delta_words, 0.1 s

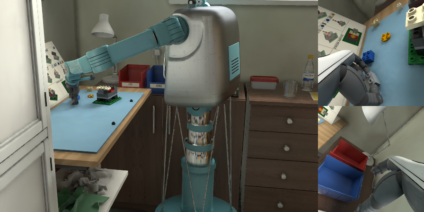R 134 273 2336, 0 100 0, -90 0 43, 96, tips 15 -12 123, 21 106 124, 4 106 125. L -407 545 1812, 0 100 0, 39 0 -92, 15, tips 17 -25 106, 17 -67 107, 7 -43 70. Base. Camera 557, 0 29 96, 100 0 0

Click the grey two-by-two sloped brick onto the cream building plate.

R right 0 L right 5 up 21 ccw 2 close 15t501493499i501507498m500500497 B500500500
